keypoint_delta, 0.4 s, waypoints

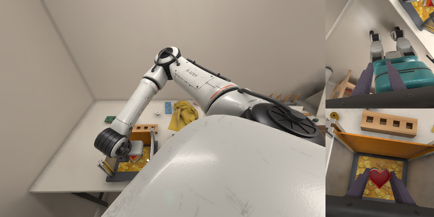R -138 503 244, 0 94 34, 100 0 1, 54. L -207 251 -46, 27 94 -20, 60 0 80, 34. Base. Head -53 42. Camera 565, 0 67 74, 100 0 0

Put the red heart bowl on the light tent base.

R500518499505500501494501501 L500500500
